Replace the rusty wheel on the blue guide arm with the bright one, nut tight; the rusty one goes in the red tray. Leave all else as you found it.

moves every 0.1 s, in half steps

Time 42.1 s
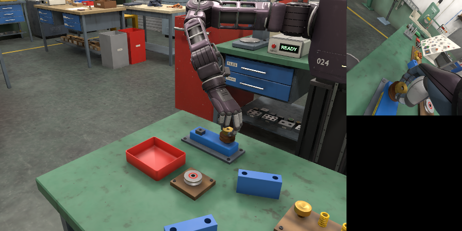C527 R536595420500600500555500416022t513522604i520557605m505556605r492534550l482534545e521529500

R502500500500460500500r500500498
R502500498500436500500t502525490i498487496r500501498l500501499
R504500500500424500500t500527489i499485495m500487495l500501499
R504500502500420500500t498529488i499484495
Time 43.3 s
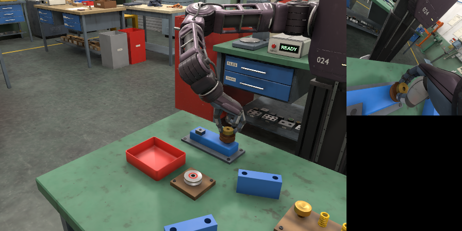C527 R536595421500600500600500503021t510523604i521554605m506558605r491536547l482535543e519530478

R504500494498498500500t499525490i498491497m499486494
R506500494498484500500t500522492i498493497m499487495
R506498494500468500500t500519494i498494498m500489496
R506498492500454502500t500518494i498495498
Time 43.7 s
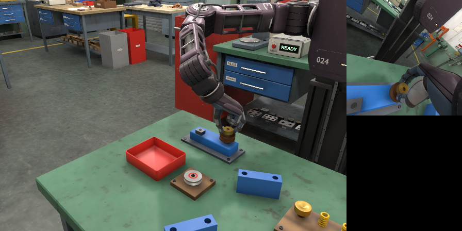C527 R536595421501600500599499517021t510522604i521554604m506558605r491536547l482535543e519531476

R508500492500442502500t500517495i498496499e516434425
R508500494498418500500t499516495e532404394
R506498494500396500500t498516495i499496499m500492497e553398377
R506498496500382500500t497516496e560422387
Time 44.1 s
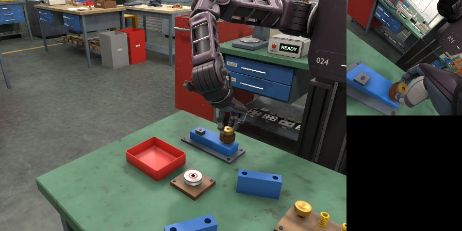C527 R535595420500600500572500569022t513522604i521555605m506557605r491536547l482535543e525516458

R506498496500378502500t496515496e557442411
R508500498500376500500
R508500500500378500500t496514496e536468460
R508500500500378500500e531466472
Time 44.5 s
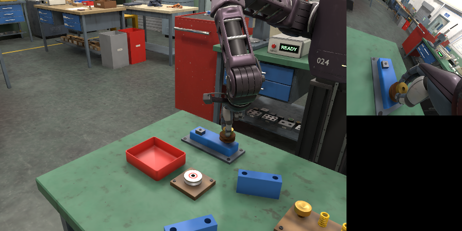C527 R535595420500600500497500600022t513522604i521555605m506558605r491536547l482535543e534507444

R508500500500378500500e527464482
R508500502500378500500e522464493
R506500502500378500500
R506500504500378500500e495478524
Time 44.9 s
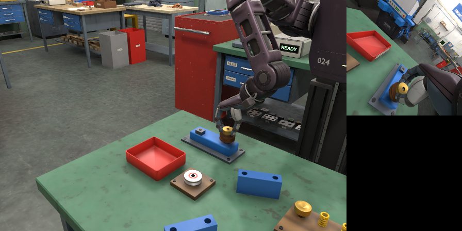C527 R536595419500600501424499565022t513522604i521555605m506558605r491536547l482535543e539500442

R506500504500378498500e474494545
R504500504498378498500e463500562
R504500504498376498500e460500574
R504500506498378498500e449514601
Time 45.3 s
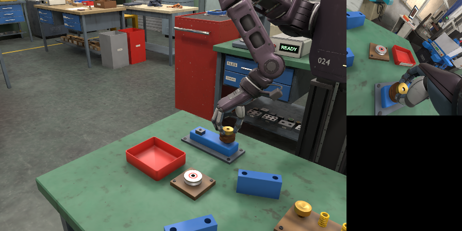C527 R536595419500600500400500497022t512521604i521555605m506557605r491536547l482535543e533499452

R504500506500378498500t498514496i499497499m499493498e439534636
R502500506498378498500e447548657
R502500504498380500500t499511497i499497499m500494498e461548656
R500500504498396500500t499504500i500499500m500498500e481540625
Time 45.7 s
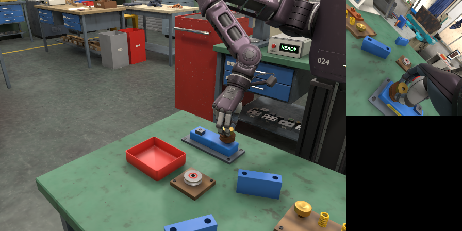C527 R536595420500600501441501419023t514522604i521556605m506558605r491536547l482535543e523506479

R500500502498416500500t499498500i500501500m501501500e493528593
R500500500498450500500t498496500i500502500m500503500
R502498500498484498500t498495500i500504500m501505500e498518530
R504498498498522498500t499495500i499505500m500505500r500500503l500500502e491540521
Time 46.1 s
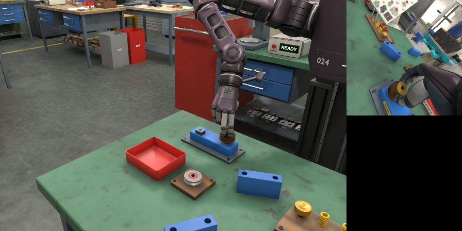C527 R536595420499600501467500406029t513518604i521559605m506561605r491536547l482535543e523509491

R504498498498552498500t500497500i499505500m499503500r500499503l500499503e487564513
R504500500500584500500i499503500r500498506l500498505e485574479
R504500500500606500500r500499503l500499503e488552433
R506500498500618500500l500500503e501488376
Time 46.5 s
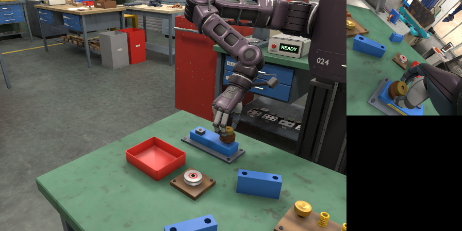C527 R536595420501600500419501442036t513515604i520563605m505564605r492534552l482533547e520521487

R506500496500620500500r500500502e527422338
R500498498502622502500e553402333
R498496500502622504500l501500501e566418356
R498496502502622504500r500500502e570436384
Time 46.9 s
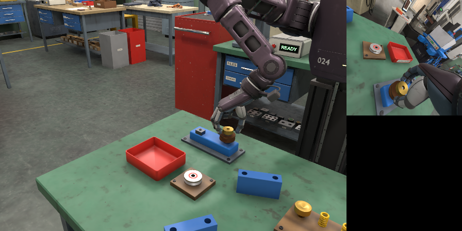C527 R536595420501600500402501520036t513515604i520564605m505564605r492534554l482533549e528507457

R500496502500620502500e554466419
R500496500500622502500e537486444
R502498498500622500500l500499501e518506465
R502500498500620500500
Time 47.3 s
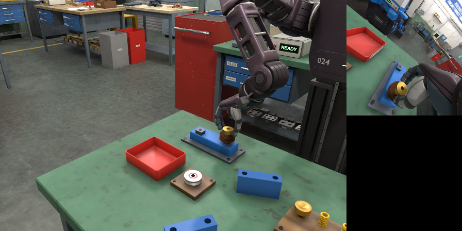C527 R536595420500600500449500586036t513515604i520564605m505564605r492534555l482533550e536503444

R502500498500618500500e494522496
R502498500500620500500e490518503
R502498500500620500500
R502498500500618500500e476518529
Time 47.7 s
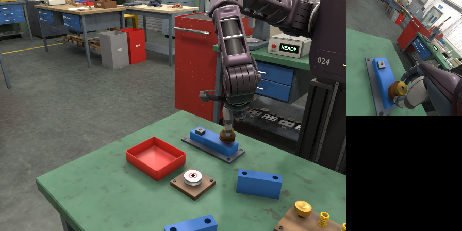C527 R536595420500600500529500596036t513515604i520564605m505564605r492534555l482532550e533507445

R502500502500618500500
R502500500500618500500
R504500500500618500500e460522578
R504500500500618500500e454536603
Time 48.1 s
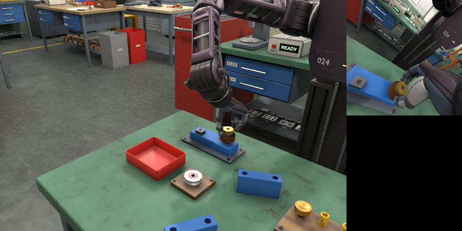C527 R536595420500600500590500544036t513515604i520564605m505564605r492534555l482532550e527511456

R504498502500618500500e455546625
R502498502498620500500e465546634
R502498502498620500500e479542631
R502498500500620500500e493530621
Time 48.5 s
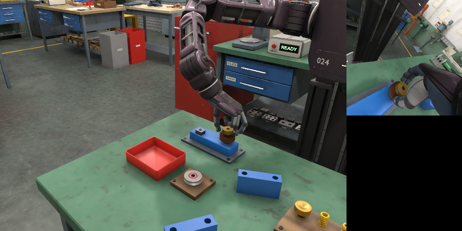C527 R536595420500600500593500463036t513515604i520564605m505564605r492534555l482532550e520519480

R504498500500614500500t500505500i500496500m500495500e502520604
R504498498498594500500e506512580
R506496498498568498500t500505500i500496500m500495500e507506552
R504498498500536498500t500504500i500496500m500495500e504508528
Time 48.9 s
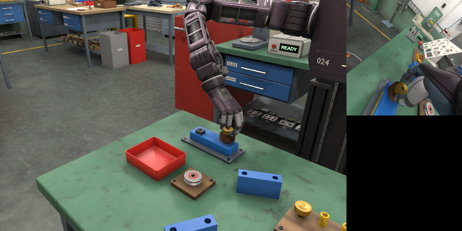C527 R536595420500600500557500418027t512519605i520559605m505559605r492534555l482532550e521522496

R502500500500514500500t500499500i500496500m500495500
R502500500i500496500m500498500
Rt501504499i499500500
Rt501511498i499498499m500496498r500500499l500501499
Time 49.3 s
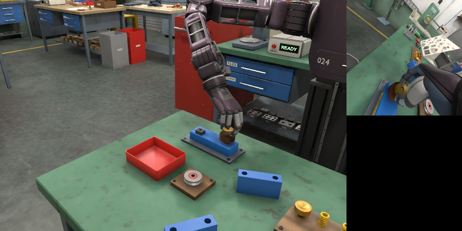C527 R536595420500600500555500416026t512519604i520557605m505557606r492534555l482532550e521523498

Rt502516496i499495498m500494497r500500497l501500498
Rt502516496i499493498m500493497l501500498
R502500498500488500500l501500498
R502500498500462500500m500492498r500500498l501500498
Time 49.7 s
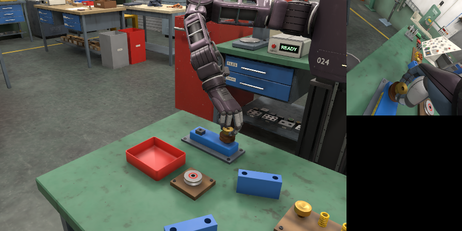C527 R536595420500600500560500420023t513521604i519557605m505557605r492534553l483533548e521523498

R502500500500432500500r500500498l500500498
R502500500502404500500t500514497m500493498r500500498l500500498
R504500500500388500500
R504500500500380500500r500500498l500500498e497512404
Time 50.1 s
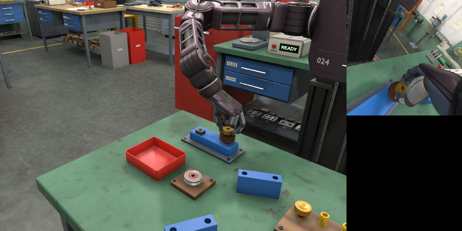C527 R536595420500600500596500473023t513521605i519557605m505556605r492534550l482533546e519528487

R504500500500378500500e506480390
R504500500500378502500e517448377
R504500500500380502500t499515496i500494499r500501498l500501499e535420370
R502500500500380502500e551412371
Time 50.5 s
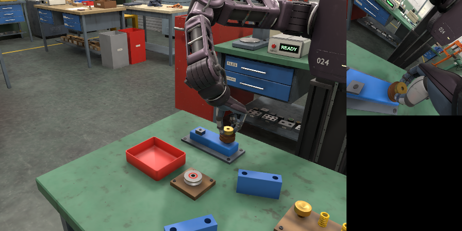C527 R536595420500600499590500543023t514520605i520557605m505556605r492534549l482533544e522520465

R502500500500378502500e561422380
R502500500500378502500e557442411
R502500502500380502500
R502500502500380502500t497514496r499501499l500501499e536468460
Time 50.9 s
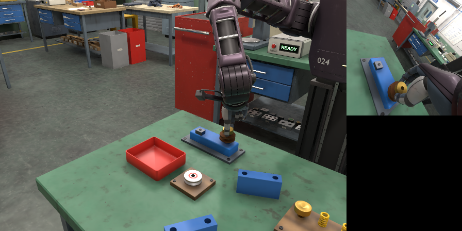C527 R536595420501600500529500596023t514521605i520557605m505556605r492535548l482534544e533508446

R502500500500380502500
R502500500500378502500
R502500500500378502500
R502500500500380500500
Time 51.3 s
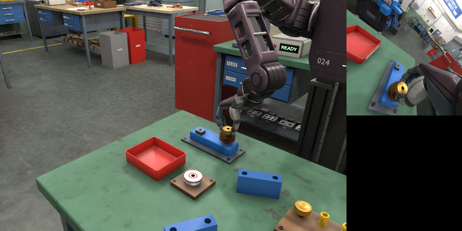C527 R536595420500600500441500581023t513521604i520557605m505557605r491535547l482535543e538502442

R502500500500378500500
R502500502500378500500e480486539
R502500500498380500500
R502502500498382498500e464500568
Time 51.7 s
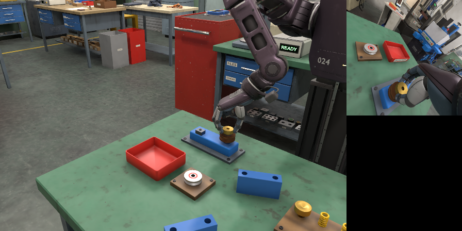C527 R536595420500600500400500509023t512521604i520557605m505557605r491535547l482535543e536498448

R504500502500382498500e451514595
R504500500500382500500e437536630
R502502500498380500500e440550654
R502500502498382500500e459550657
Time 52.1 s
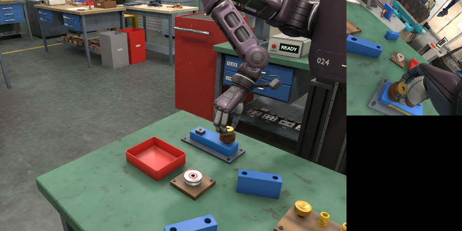C527 R536595420500600500425500433023t511521604i520557605m505557605r491535547l482535543e525503471

R502500502498394500500t500507499i499497500m500496499e479540629
R502500500500418500500t501500500i499500500m500499500e491528593
R500500500500448498500t500498500i500502500m500502500e497520558
R500500500500476498500t500496500i500504500m500504500
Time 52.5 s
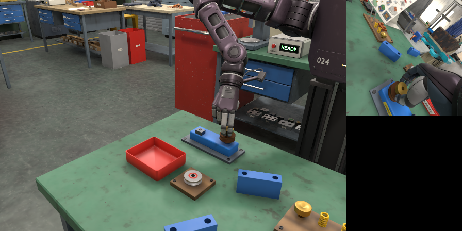C527 R536594420500600500467500406027t512519604i520559605m505559605r491535547l482535543e523509490

R502500500500506498500t500495500i500506500m500506500r500500501l500500501e495524520
R502498498500538500500i500504500r500499505l501498502e489550515
R500500500500570500500r500499504l501498504e486572497
R500500500500598500500l500499503
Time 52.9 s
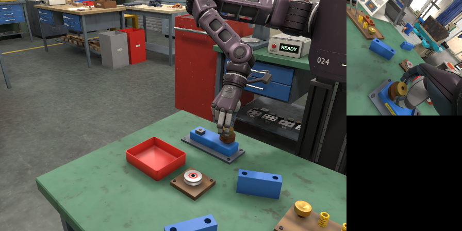C527 R536594420500600500439501420036t512515604i520563605m505564606r491534551l482533546e521517492

R502500500500614500500r500500502l500500502e495526404
R506500496500618500500l500501503e514456355
R504500498500620502500r500500502e543410329
R498496498502622504500l500500501e559408342
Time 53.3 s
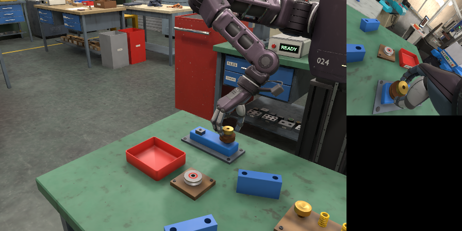C527 R536595420501600500401501488036t512515604i520563605m505564606r491534553l482534549e523513468

R498496500502624504500r500500502l500500501e567428370
R498496502502622502500e564450398
R498496500500622502500e544476431
R500496498500624502500r500500501e529494452
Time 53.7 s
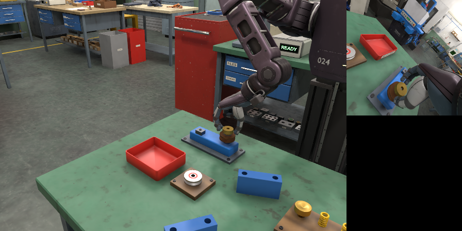C527 R536594420500600500418500558036t512515604i520563605m505564606r491534555l481534549e534502447

R502500498500622500500l501499500
R502500498500620500500e499520488
R502498500500618500500l501499501e494518498
R502498500500618500500e490516507
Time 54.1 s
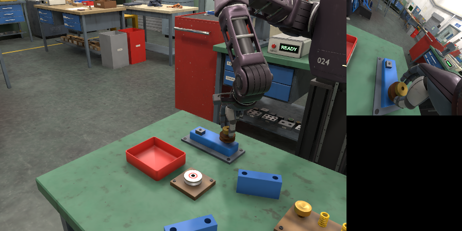C527 R536594420500600500498500600036t512515604i520563605m505564606r491534555l482532550e535506444

R502498500500618500500
R502500500500620500500
R502500502500620500500
R502500502500618500500e462520568
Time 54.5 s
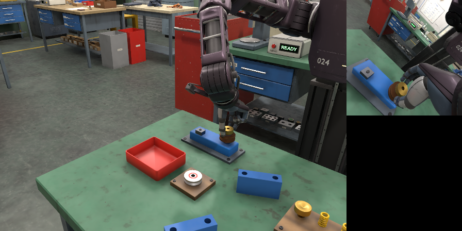C527 R536595420499600500572500569036t512515604i520563605m505564606r491534555l482532550e530510450

R504498500498620500500e455528593
R504498500500620498500e452546617
R504498502500620500500e459554632
R502500502500618500500e473550634
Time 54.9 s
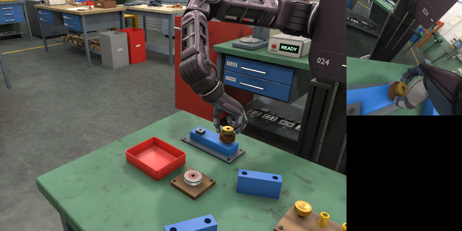C527 R536595420500600501600500503036t512515604i520563605m505564606r491534555l482532550e521517472

R504498500498618500500e489530623
R504498500498620500500e500516610
R504498500500606500500t501505500i500494500m500494500e505514592
R504498500500582500500e508508566
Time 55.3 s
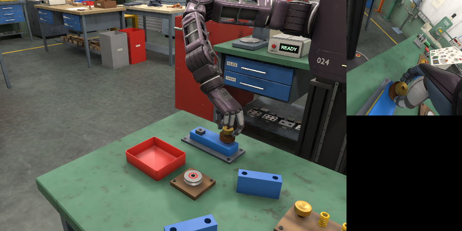C527 R536594420500600500568500427031t512517604i520560606m505561606r491534555l482532550e520522493

R504498498498552498500t500505500i500494500m500494500e506506538
R502498498500524500500t500504500m500499500e503506518
Rt500499500i500499500m500499500
Rt501505499i499496499m500496499l500501499
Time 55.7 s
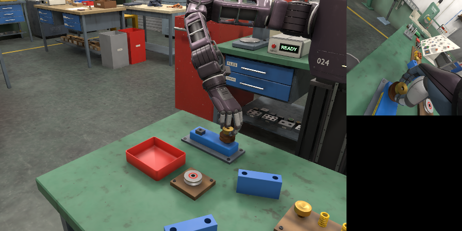C527 R536594420500600500555500416026t512520605i521558606m505559606r491534555l482532550e521523498

Rt501511497i499493498m500493497r500500497l500500498
Rt501515496i499491498m500492497
R502500500l501500498
R502500500500496500500t501508498i499494498m500495498r500500498l501501498
R502500500500476500500r500500498
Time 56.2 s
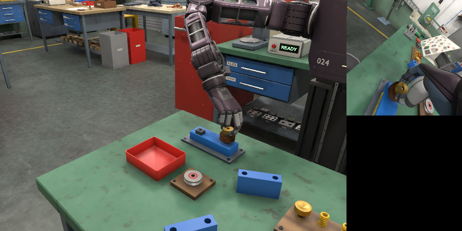C527 R536594420500600500556500417023t512521604i521557605m505558605r491534552l483533547e521523498

R502500500500448500500r500500498l500500498
R502500500500418500500r500500498l500500498
R502500500500394500500
R502498500500382500500r500501498l500500498
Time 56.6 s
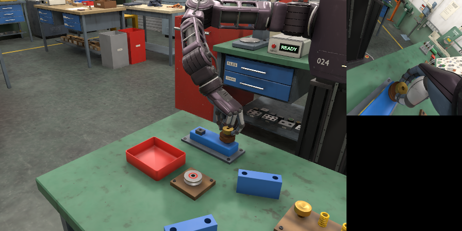C527 R536595420500600500589500454023t513521604i521557605m505557605r492534550l482533545e519528490

R502500500500380500500t500510498r500501498e500496400
R504500500500380500500t500508498i499495499l500501498e510464387
R504500500500380500500r500501498e525432374
R504500500500380500500t500509498e545412367
